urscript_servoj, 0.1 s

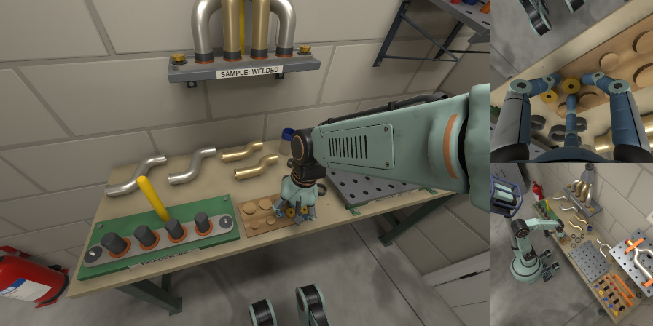R joints 2 -11 127 1 50 -33, 335 -12 784, 0 0 -100, 87 50 0, 39, tips 0 -28 146, 24 14 147, -24 14 146. Torso joints 9. Base. Head -14 45. Camera 103 190 1259, 69 -18 -70, -25 -97 0
servoj([0.0414, -0.1970, 2.2121, 0.0161, 0.8791, -0.5752])
rq_move(185)
set_thumb([0.000, -0.028, 0.146])
set_index([0.024, 0.014, 0.147])
set_middle([-0.024, 0.014, 0.146])
set_torso([0.009])
set_base([0.000, 0.000, 0.0000])
set_head([-0.2505, 0.7792])

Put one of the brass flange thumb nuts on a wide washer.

servoj([0.0416, -0.1971, 2.2106, 0.0160, 0.8799, -0.5755])
rq_move(189)
set_thumb([0.000, -0.026, 0.146])
set_index([0.021, 0.012, 0.147])
set_middle([-0.022, 0.013, 0.146])
